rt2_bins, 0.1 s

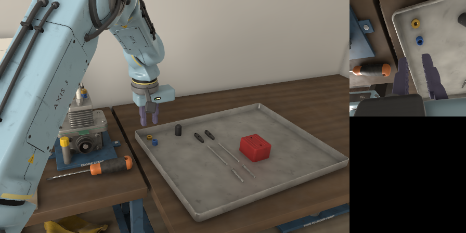R 519 -354 85, 0 -1 -100, 7 -100 1, 21. Base. Camera -201 -146 507, 81 -33 -48, -36 -93 3

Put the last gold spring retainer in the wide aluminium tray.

0 131 140 143 128 128 126 181 128 128 128
